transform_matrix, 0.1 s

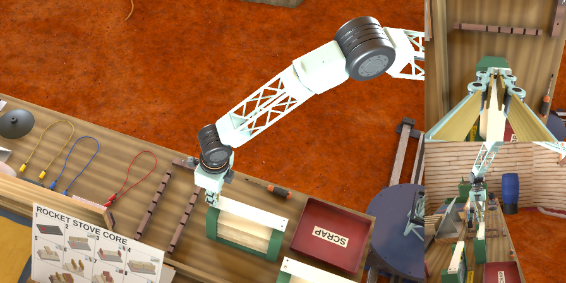R 828 555 243, 1 0 -100, -7 -100 0, 6. Base. Camera 539 1312 1822, 20 -51 -84, -93 -36 0
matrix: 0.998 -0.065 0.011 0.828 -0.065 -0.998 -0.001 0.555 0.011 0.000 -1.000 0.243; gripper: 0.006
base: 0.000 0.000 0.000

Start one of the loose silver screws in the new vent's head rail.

matrix: 0.905 -0.426 0.001 0.827 -0.426 -0.905 -0.004 0.554 0.003 0.003 -1.000 0.235; gripper: 0.000
